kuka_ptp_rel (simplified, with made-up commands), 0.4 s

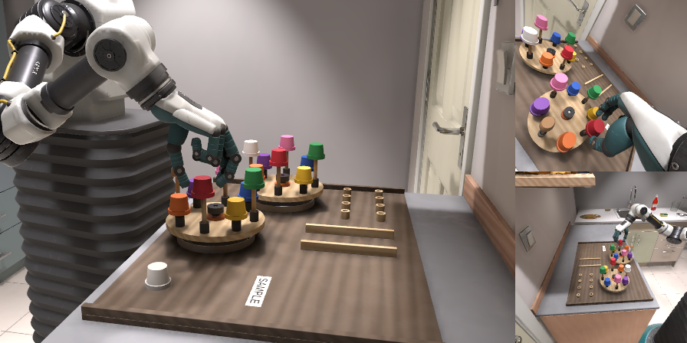R joints 30 50 98 69 -88 -18, 511 -418 135, 2 2 -100, 87 50 3, 39, tips 15 20 125, 24 74 126, 6 73 125, -10 40 60, -22 41 54. Torso joints 365. Base. Camera 866 -1086 350, -36 90 -26, 93 37 0

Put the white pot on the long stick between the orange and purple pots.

PTP_REL {A1 1.64, A2 0.83, A3 -1.10, A4 1.37, A5 -1.18, A6 -0.82}
GRIP(39.6)
SET_index({index_x 0.0, index_y -1.7, index_z 0.1})
SET_ring({ring_x 0.1, ring_y 0.0, ring_z 1.2})
SET_little({little_x -0.7, little_y 0.5, little_z 1.0})
